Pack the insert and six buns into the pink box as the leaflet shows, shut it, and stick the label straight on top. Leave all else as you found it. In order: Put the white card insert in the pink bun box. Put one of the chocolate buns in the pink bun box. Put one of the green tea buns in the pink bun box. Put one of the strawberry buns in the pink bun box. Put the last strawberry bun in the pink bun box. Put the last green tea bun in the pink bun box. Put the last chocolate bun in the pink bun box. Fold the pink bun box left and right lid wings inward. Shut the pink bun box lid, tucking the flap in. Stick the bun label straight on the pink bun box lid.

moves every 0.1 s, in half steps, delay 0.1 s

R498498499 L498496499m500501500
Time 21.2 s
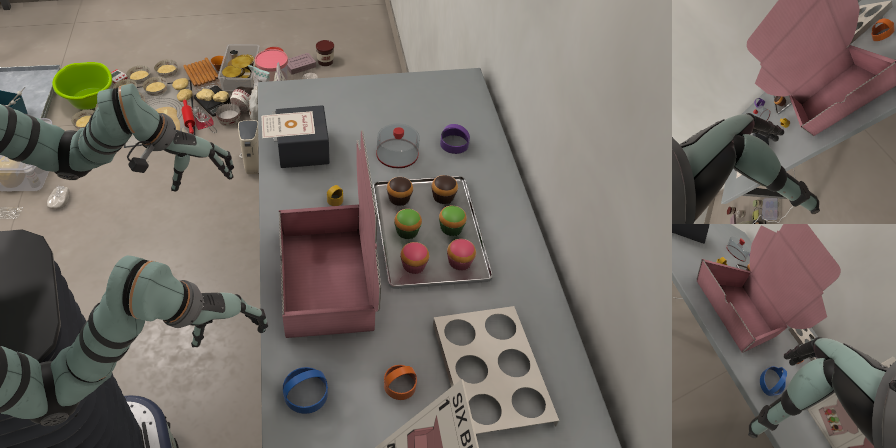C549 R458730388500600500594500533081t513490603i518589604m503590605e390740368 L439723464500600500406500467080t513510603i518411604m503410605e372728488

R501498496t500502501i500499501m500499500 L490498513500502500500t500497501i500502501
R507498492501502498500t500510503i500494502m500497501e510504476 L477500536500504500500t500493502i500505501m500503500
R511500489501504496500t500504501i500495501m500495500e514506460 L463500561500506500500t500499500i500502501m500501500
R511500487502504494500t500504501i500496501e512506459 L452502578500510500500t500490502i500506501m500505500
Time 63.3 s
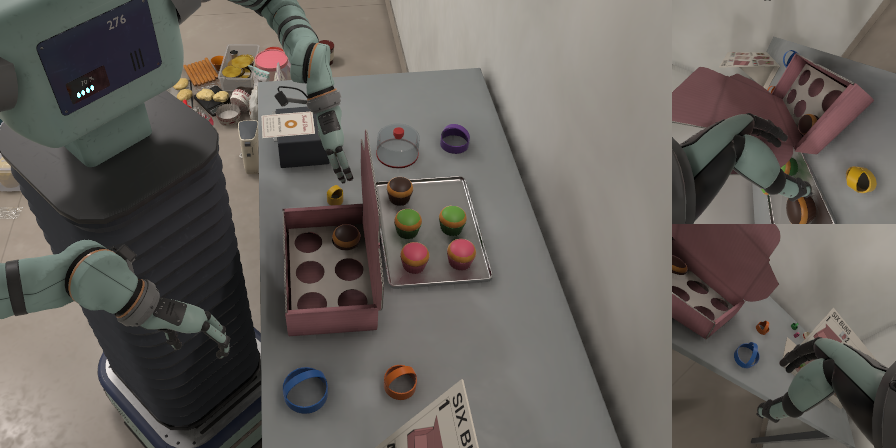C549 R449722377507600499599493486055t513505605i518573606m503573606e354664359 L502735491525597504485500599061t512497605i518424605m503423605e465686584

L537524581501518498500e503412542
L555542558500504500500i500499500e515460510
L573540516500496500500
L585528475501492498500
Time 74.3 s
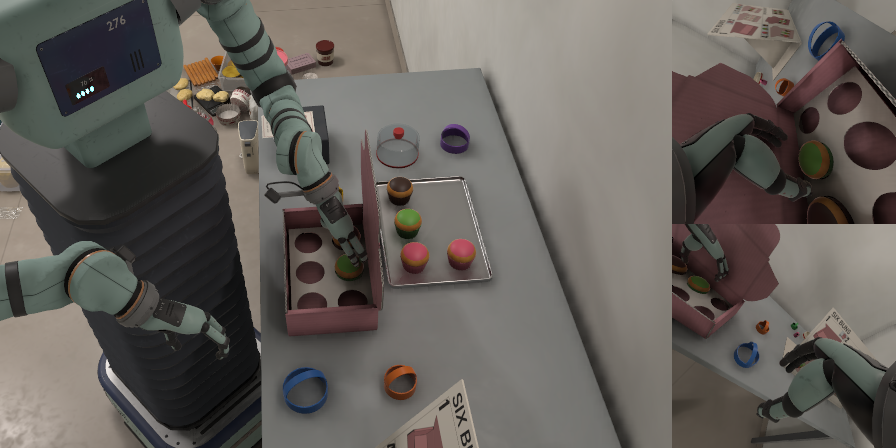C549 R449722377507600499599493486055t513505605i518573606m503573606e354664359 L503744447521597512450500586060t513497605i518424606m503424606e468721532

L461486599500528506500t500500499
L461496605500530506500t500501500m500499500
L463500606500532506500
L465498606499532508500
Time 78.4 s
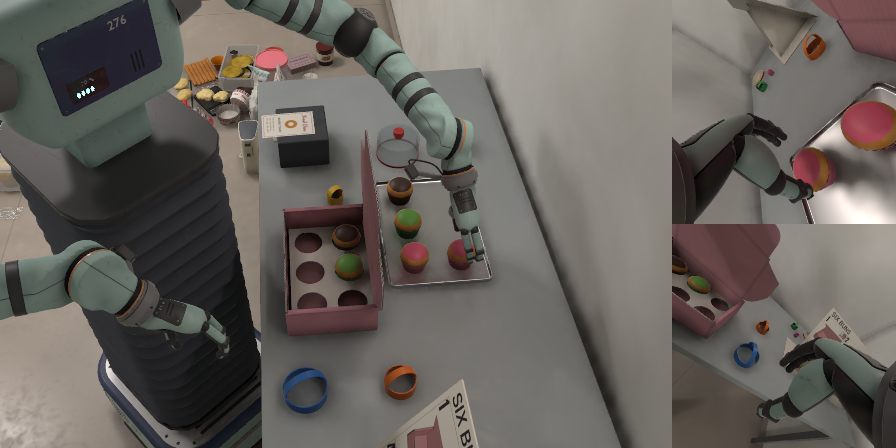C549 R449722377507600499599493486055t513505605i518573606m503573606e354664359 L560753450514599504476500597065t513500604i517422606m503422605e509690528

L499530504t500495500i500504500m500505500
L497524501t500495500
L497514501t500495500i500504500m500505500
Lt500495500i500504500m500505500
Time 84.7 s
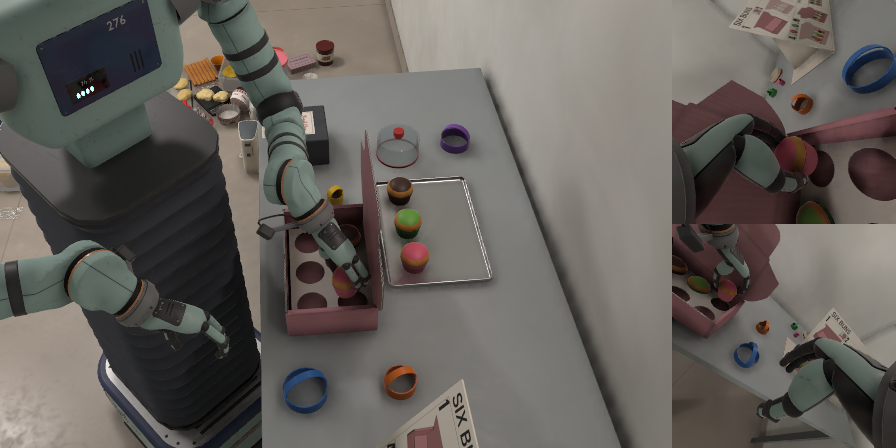C549 R449722377507600499599493486055t513505605i518573606m503573606e354664359 L504744425517598505429509570042t513488604i518433605m503434605e472720511

hold
L501500503
hold
hold
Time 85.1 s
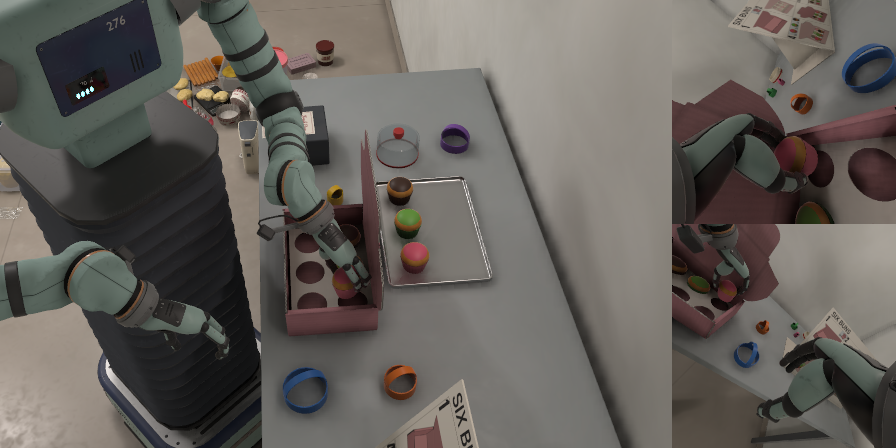C549 R449722377507600499599493486055t513505605i518573606m503573606e354664359 L504745425517598505429509570042t513488604i518433605m503434605e472720511

hold
L507518503e512496507
L516538504e518494509
L514548503e512496509
L507550503e506498507
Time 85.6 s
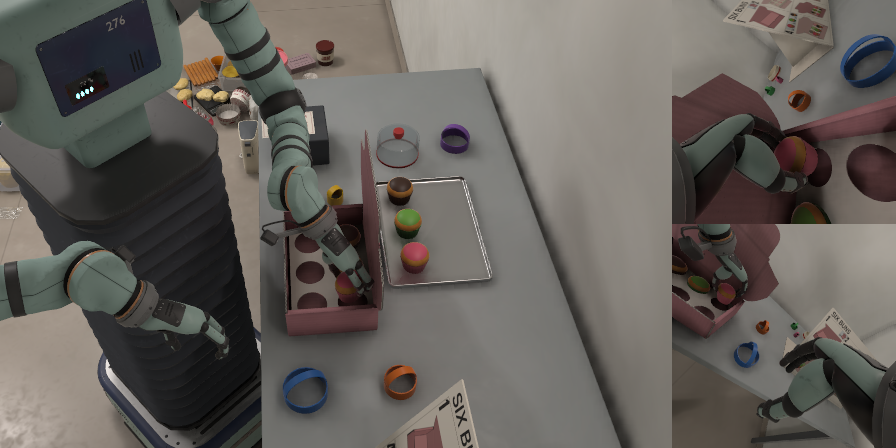C549 R449722377507600499599493486055t513505605i518573606m503573606e354664359 L506751425517598505429509570042t513488604i518433605m503434605e474719513

L501542503e503498503
L499530502t500496500i500502500e502500501
L499514502t500499500i500501500m500501500e502500501
Lt500501500i500499500m500499500e501500498
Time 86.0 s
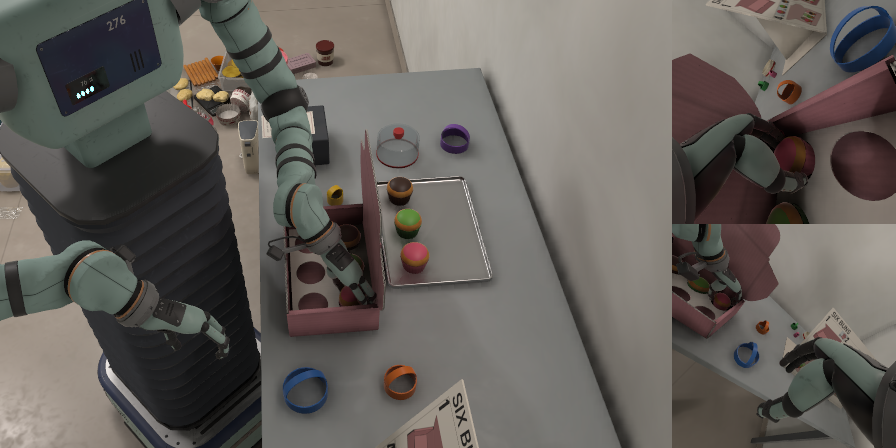C549 R449722377507600499599493486055t513505605i518573606m503573606e354664359 L507760425517598505429509570042t513488604i518433605m503434605e475719513

Lt500501500i500499500m500498500
Lt500502500i500498500m500498500
Lt500503500i500497500m500497500
Lt500508500i500494500m500493500
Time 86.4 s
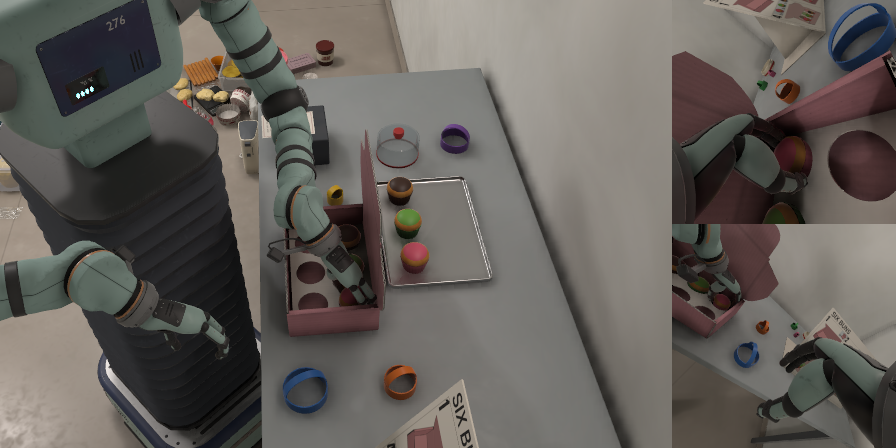C549 R449722377507600499599493486055t513505605i518573606m503573606e354664359 L507760425517598505429509570044t513488604i518431605m504432606e475719513

Lt500511500i500491500m500491500
Lt500512500i500491500m500491499
Lt500511500m500492499
Li501496499m499493499
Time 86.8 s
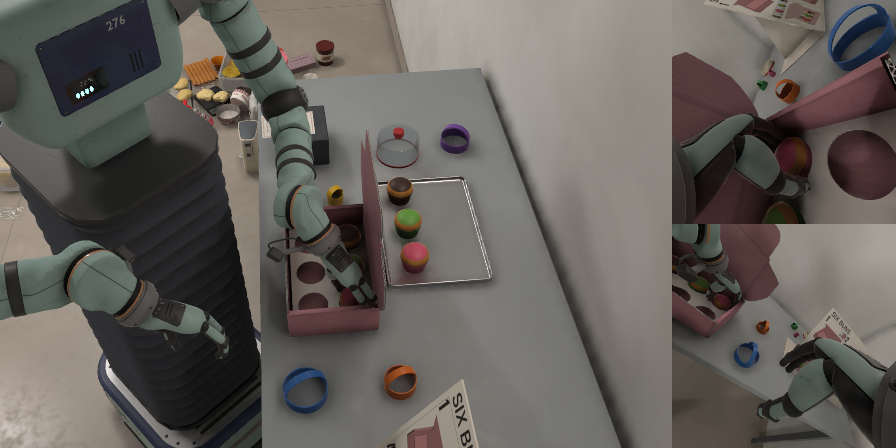C549 R449722377507600499599493486055t513505605i518573606m503573606e354664359 L507759425517598505429508570059t513496605i517422606m504426605e475719513

Lt500506499
hold
Li501500500
Lt501501500
Lt501500500i501501500
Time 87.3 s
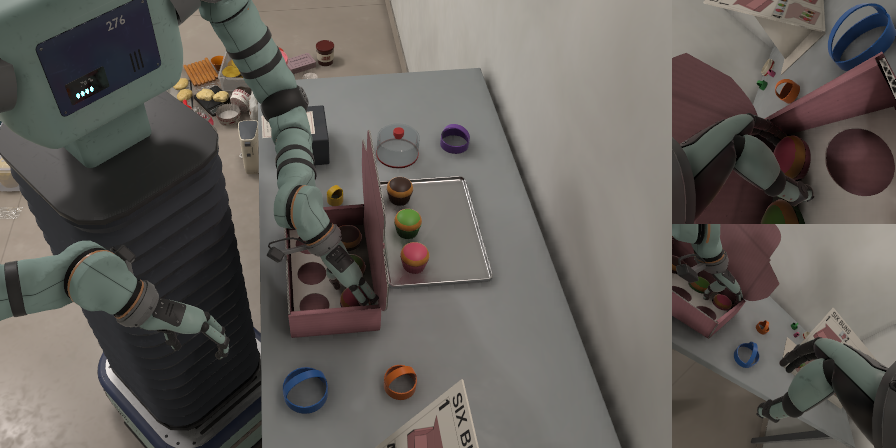C549 R449722377507600499599493486055t513505605i518573606m503573606e354664359 L507760425517598505429508570067t512501604i518421605m504422605e475719513

Lt501499500i501502500m499498500
L499494502t501498500m499499500
L499472502i500502500
L497446503t500497501m499501501
L490428515500504500500i499502501
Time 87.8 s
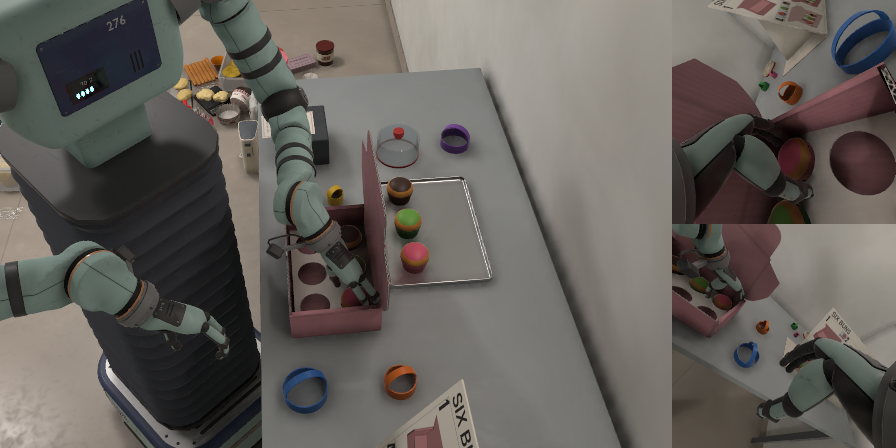C549 R449722377507600499599493486055t513505605i518573606m503573606e354664359 L506754425517598505429509570064t513499604i518423605m503421605e474719513

L485424533499510502500m500503500e503500525
L485448565500520504500t500499500i500501500e514494563
L489480593502528507500m501500500e523486601
L491496604502532507500t500495500i500503500m501500500e528472621
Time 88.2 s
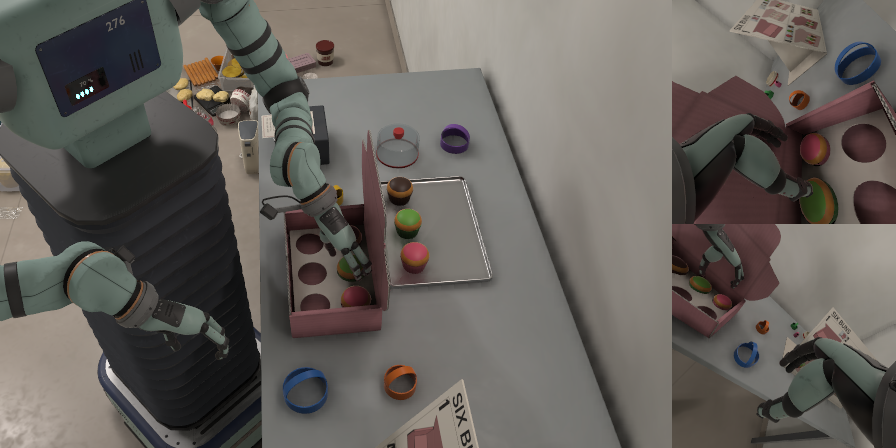C549 R449722377507600499599493486055t513505605i518573606m503573606e354664359 L503743435515599503437507577061t513497605i518424605m503424605e475719521

L491500606502534507500t499500500i500499500
L491500606503534510500t500501500i500499500m500501500
L489500605503534510500
L489500603502534507500
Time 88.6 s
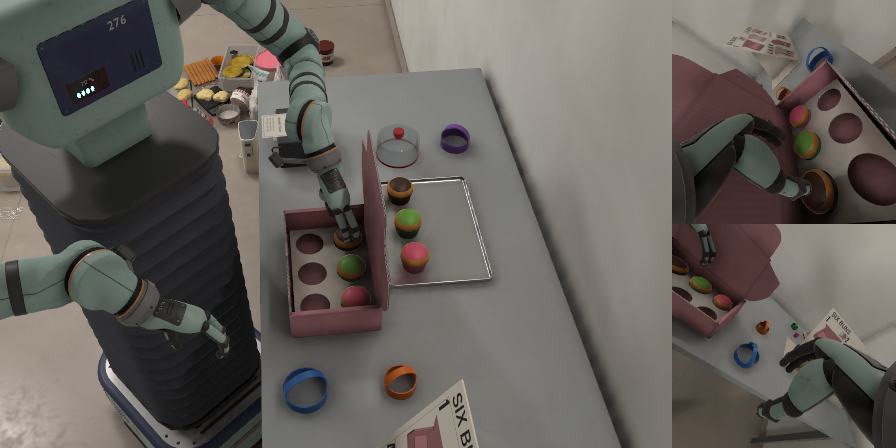C549 R449722377507600499599493486055t513505605i518573606m503573606e354664359 L501743460510599501461503592060t513497605i518424605m503424605e481706555

L489500603501534509500
L491502606503536510500
L495502606503536510500m500499500
L506502605501534509500
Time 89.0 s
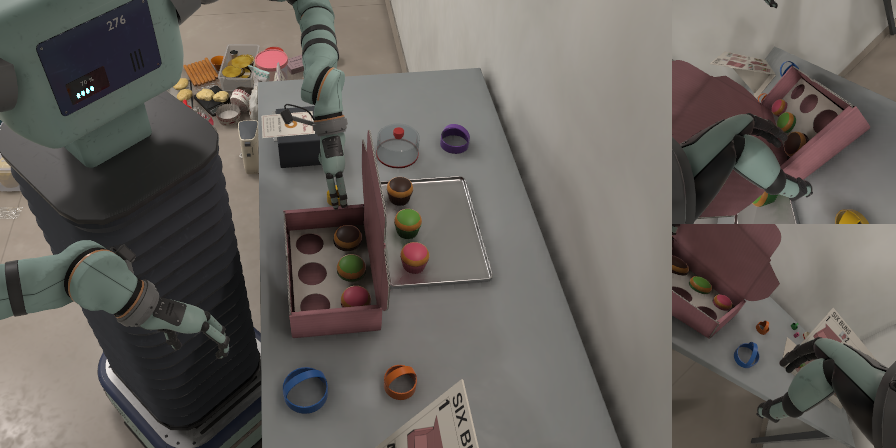C549 R449722377507600499599493486055t513505605i518573606m503573606e354664359 L498744482504600500487501599061t513497605i518424605m503424605e485680575

L516502601502532507500t500501500
L533502586502528505500e551360490
L551504572503520503500e529416488
L569504555502516501500i500499500e496488505
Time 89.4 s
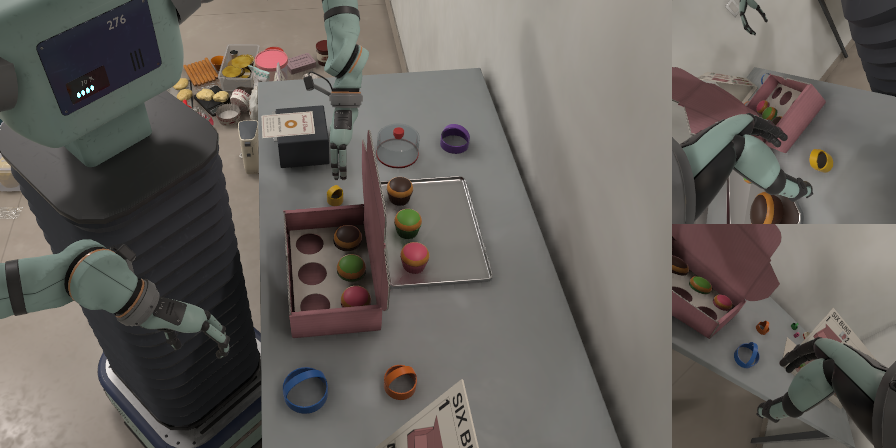C549 R449722377507600499599493486055t513505605i518573606m503573606e354664359 L505745501500600500508500600062t513498605i518424605m503423605e494653577

L582504532500518500500e490540505
L582502498500516500500t500501500m500499500e508556484
L570496452500514500500e531554460
L552494417500510500500e544550442
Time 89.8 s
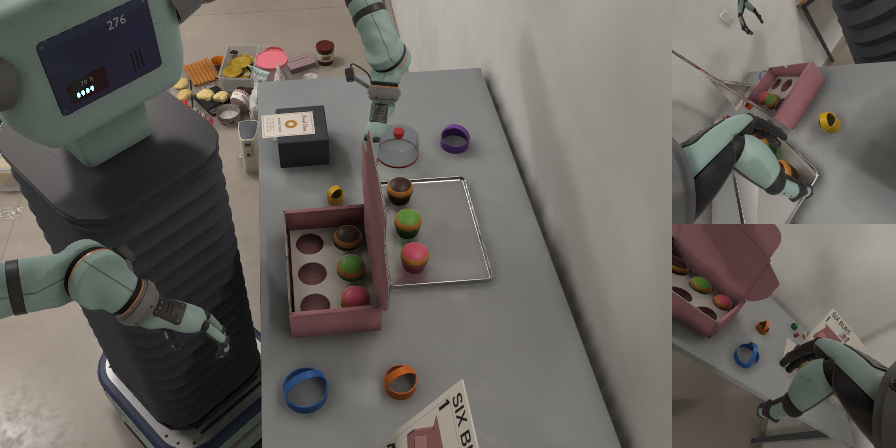C549 R449722377507600499599493486055t513505605i518573606m503573606e354664359 L522746501500600500520500598063t513499605i518423605m503423605e495664574

L537492401501508498500
L526490396501506498500i500499500
L521488398501506498500
L518488400498506499500
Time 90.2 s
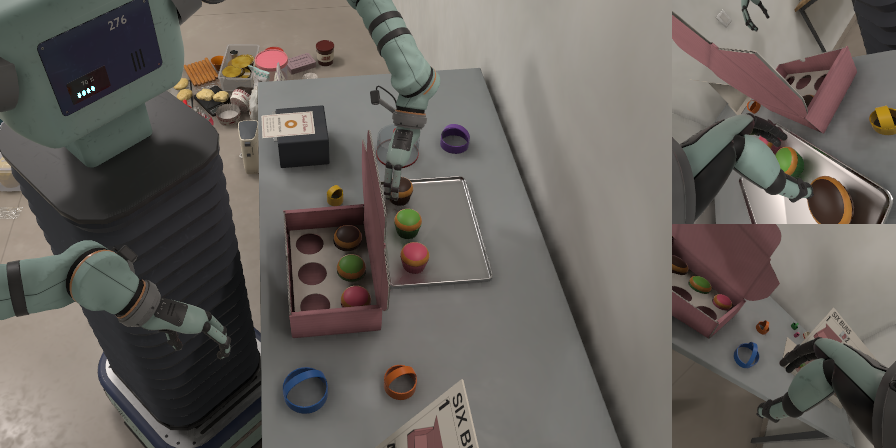C549 R450722377507600499599493486055t513505605i518573606m503573606e354664359 L530745479500600501526500597064t513499605i518422605m503422605e505674559

L518490400498504499500
L521492398499504497500
L521492398499506497500
L515502413501506498500
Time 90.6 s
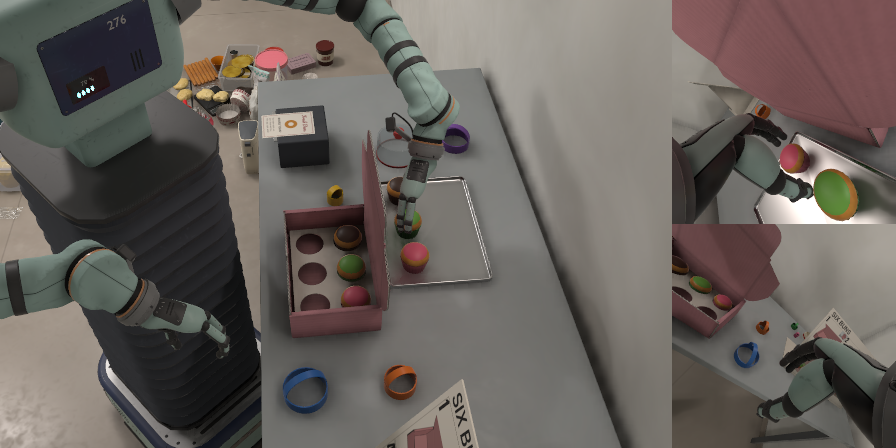C549 R449722377507600499599493486055t513505605i518573606m503573606e354664359 L534744459500600500529500596064t513499605i518422605m503422605e510680545

L509522443
L503526471
L498514493498500499500
L499502504
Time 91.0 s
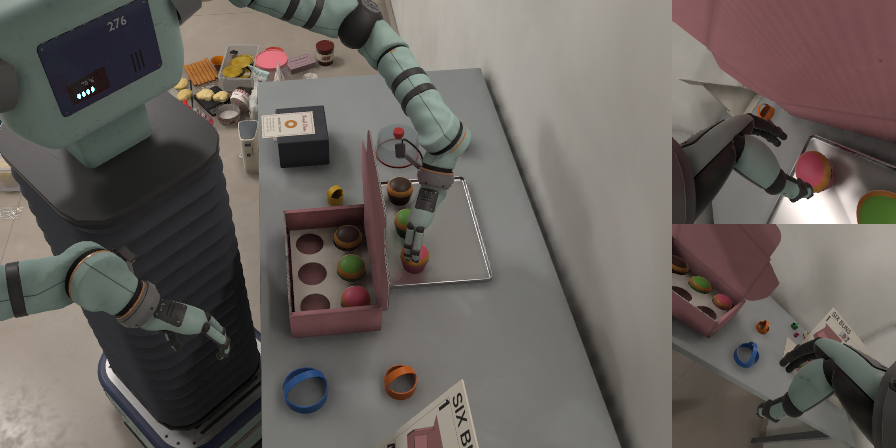C549 R449722377507600499599493486055t513505605i518573606m503573606e354664359 L537748448500600501531500595064t513499605i518422605m503422605e511685530

hold
hold
L499512502
L500528504499500497500
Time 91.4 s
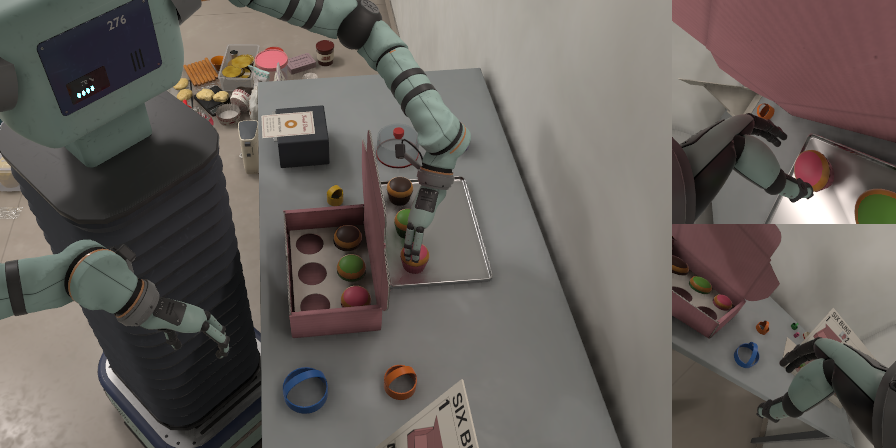C549 R449722377507600499599493486055t513505605i518573606m503573606e354664359 L537750448500600500532500595064t513499605i518422605m503422605e511686529

L500534506
L498532506t500498500i500503500m500503500
L497530503t500496500i500505500m500505500
L499526502i500505500
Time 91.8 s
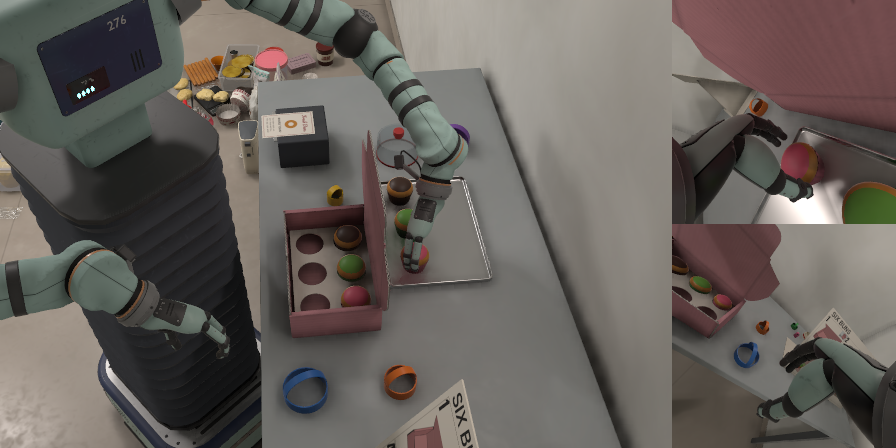C549 R449722377507600499599493486055t513505605i518573606m503573606e354664359 L537758449500600500531500595060t513498605i518424605m503425605e509690528

L497514501t500496500i500505500m500505500
Lt500496500i500505500m500505500
Lt500496500i500505500m500505500
L499496502t500496500i500505500m500505500
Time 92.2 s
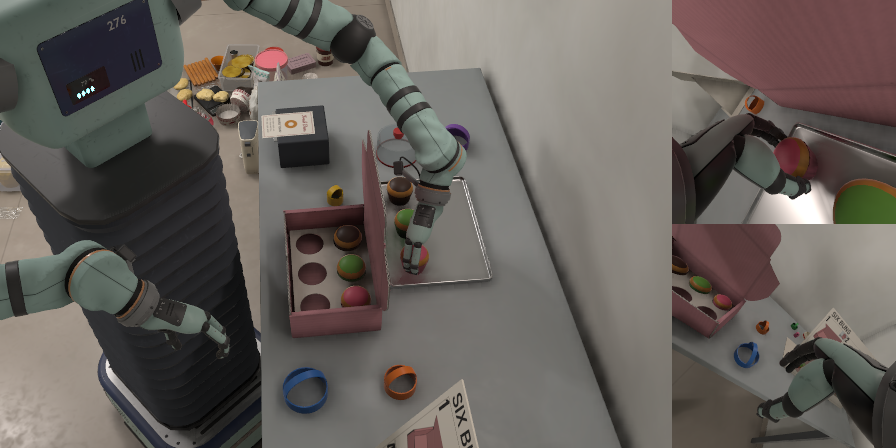C549 R449722377507600499599493486055t513505605i518573606m503573606e354664359 L537760449500600500531500595052t513494605i518429605m503430605e508691527

Lt500501500i499500500m500505500
Lt500498500i500501500m500501500
Lt500493500i500503500
Lt500491500i500505500
Lm500502500
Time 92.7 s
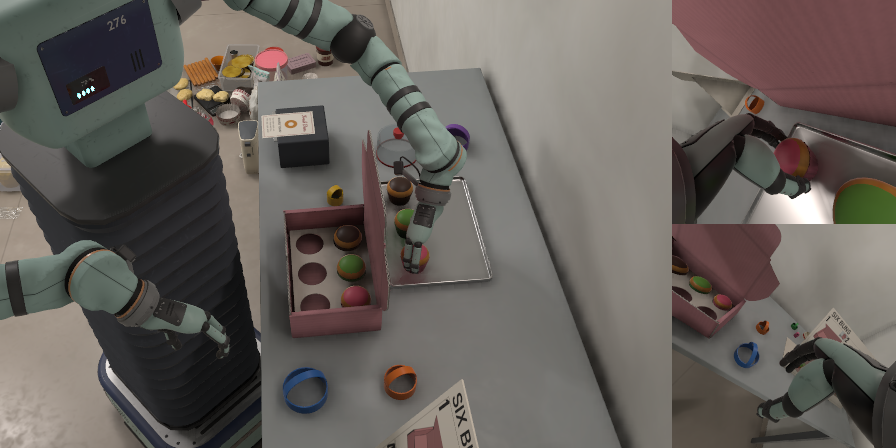C549 R449722377507600499599493486055t513505605i518573606m503573606e354664359 L537760449501600500531500595048t513492605i518431605m503431605e508691527

Li500505500
Lm500504499
Li500505499
Lt500493499
hold
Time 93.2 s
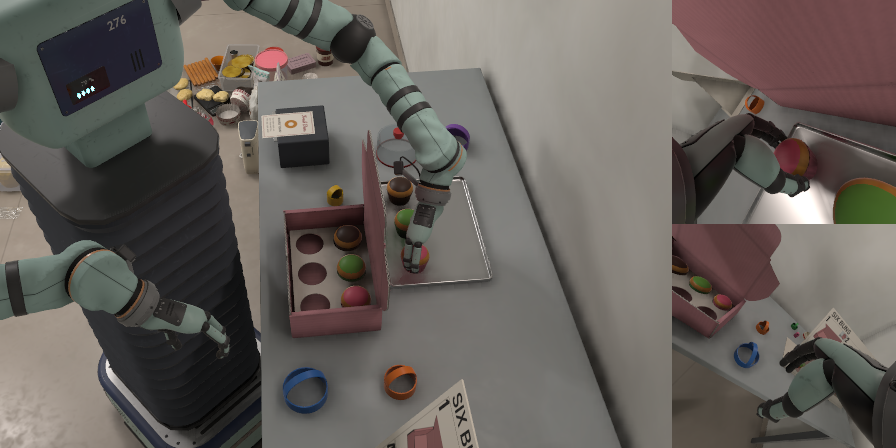C549 R449722377507600499599493486055t513505605i518573606m503573606e354664359 L537760449501600500531500595046t513492605i518433605m503433605e508691527

hold
hold
L498496499
L496494499
hold
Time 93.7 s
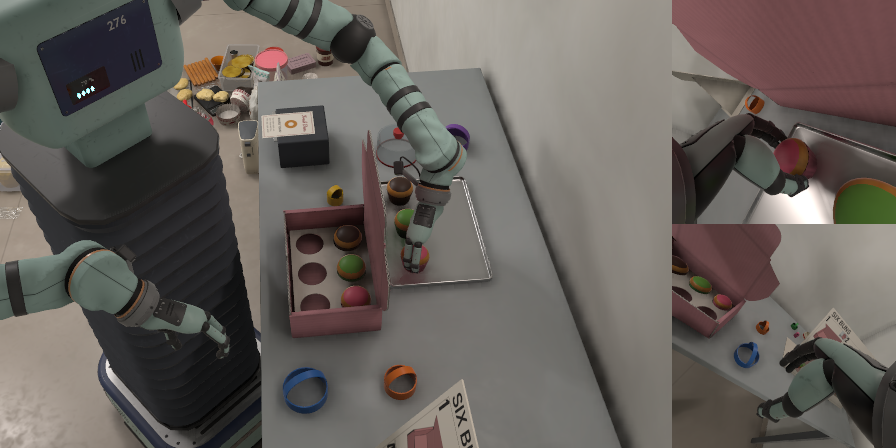C549 R449722377507600499599493486055t513505605i518573606m503573606e354664359 L537760449501600500531500595045t513491604i518433605m503433605e508691527

hold
Lt501493500i499506500m500504500
hold
L499484502
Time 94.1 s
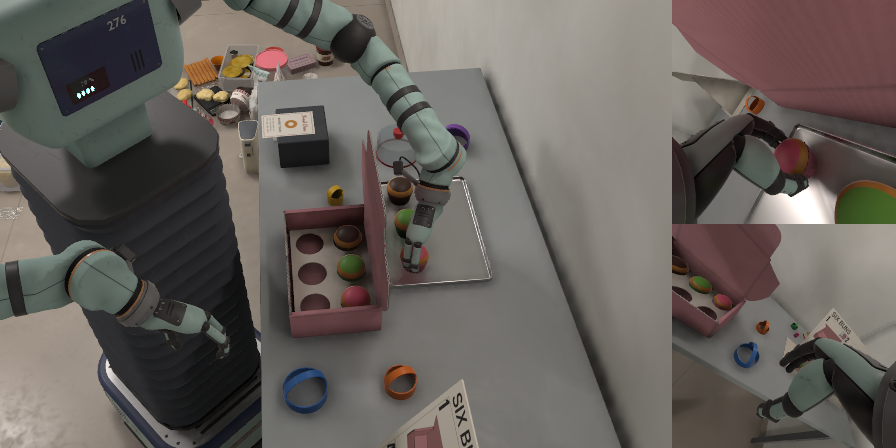C549 R449722377507600499599493486055t513505605i518573606m503573606e354664359 L537760449501600500531500595044t513491604i517434605m503435605e508691527

L499460502
L496434509
L492416520
L486422546
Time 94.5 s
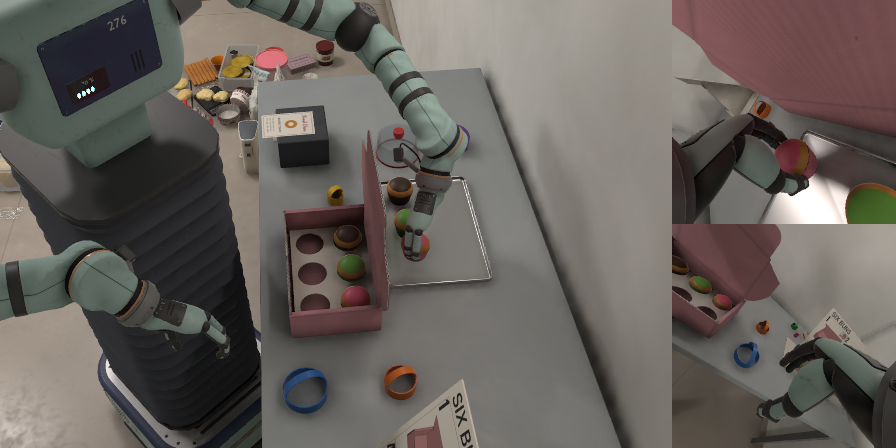C549 R449722377507600499599493486055t513505605i518573606m503573606e354664359 L536747451501600500531500595043t513490604i517434605m503435605e511685533

L480448578499498502500
L476472600499496502500
L474482606
L473484607501498503500e475444585
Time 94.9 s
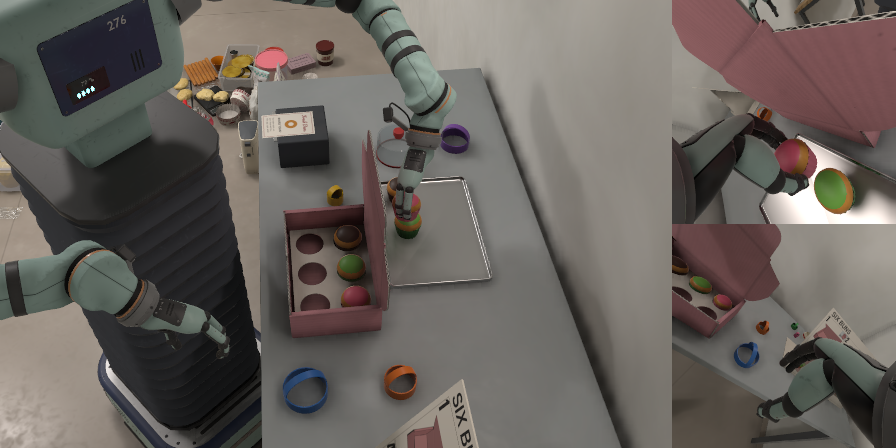C549 R449722377507600499599493486055t513505605i518573606m503573606e354664359 L531739470502600499529500596042t513490604i517435605m503435605e507675553

L474486606501498503500
L474486606501496503500
L472486605
L469484606500496500500
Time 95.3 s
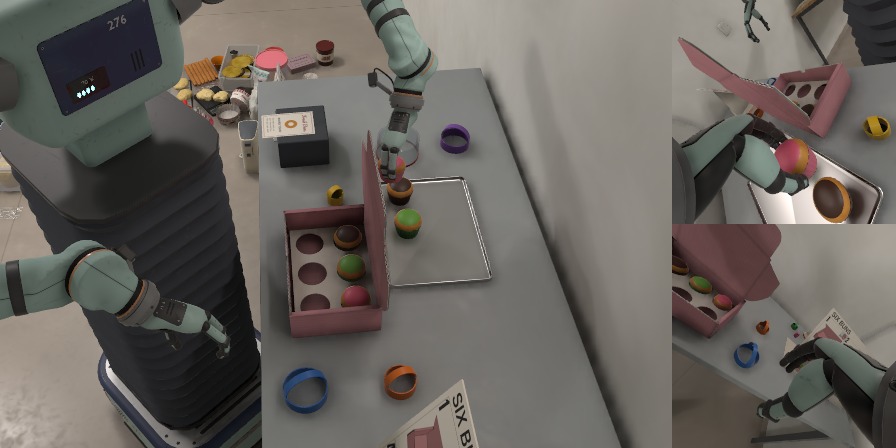C549 R449722377507600499599493486055t513505605i518573606m503573606e354664359 L525737493501600500527500596042t513490604i517435605m503435605e500660570

L465482606500496500500
L451478580502492501500
L430472535502488501500
L430474498502488501500e484444507
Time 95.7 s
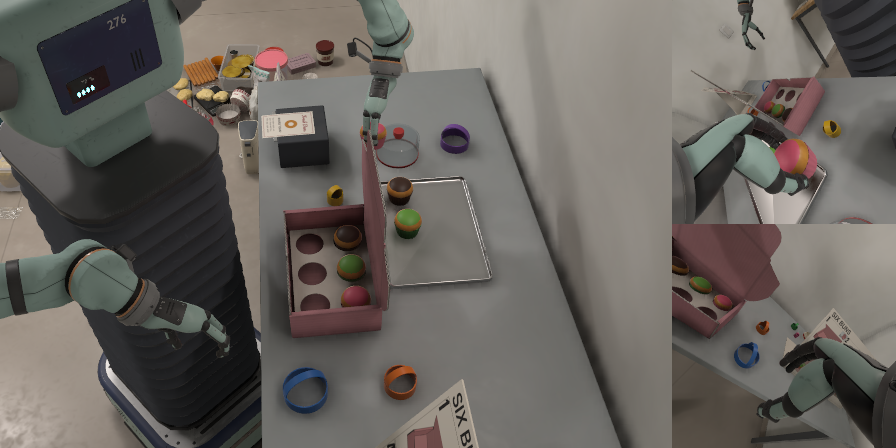C549 R449722377507600499599493486055t513505605i518573606m503573606e354664359 L514732509501600500521500598042t513490604i517435605m503436605e492642578

L446482472499486502500e504464489
L462490459499486502500t499493500i501504500
L467492457500488500500
L473494464502486501500
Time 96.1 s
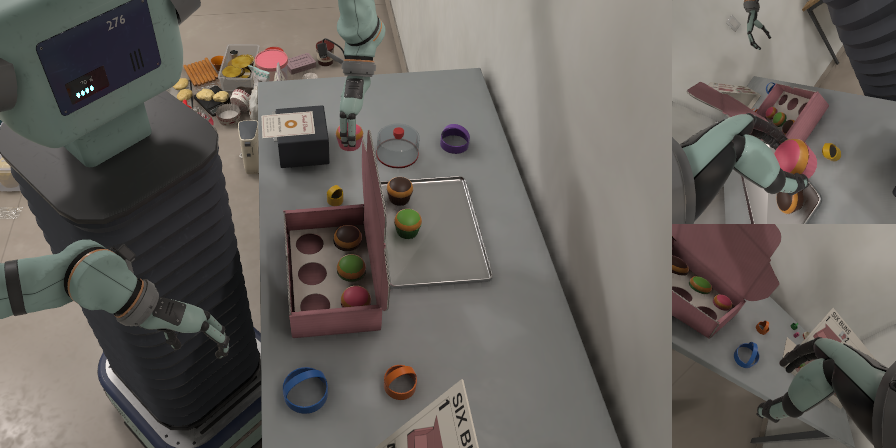C549 R449722377507600499599493486055t513505605i518573606m503573606e354664359 L506730502501600500512500599042t513490605i518435605m503435605e494635574

L479496472499486502500
L480496475497486501500
L480498475500486500500e499538514
L482498476500486500500
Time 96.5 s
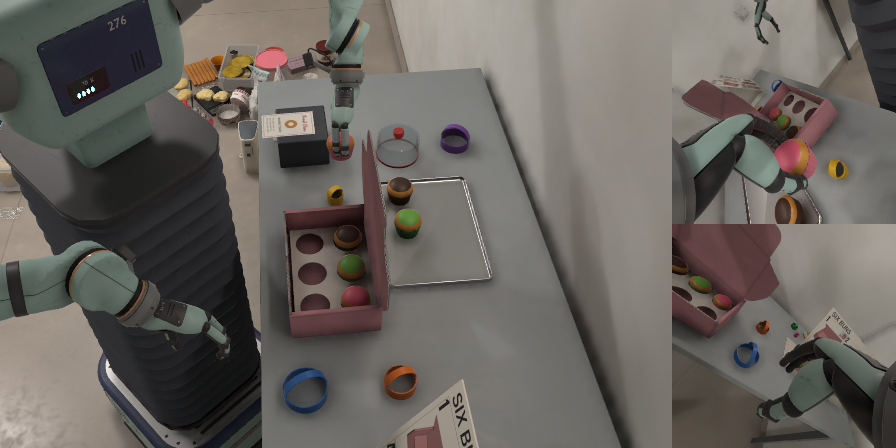C549 R449722377507600499599493486055t513505605i518573606m503573606e354664359 L501730495500600500500500600042t512490605i518435606m503435605e498636571

L483500467498480499500
L480504458500470500500
L476506452501466498500t502494499i499504499
L476506452501464498500
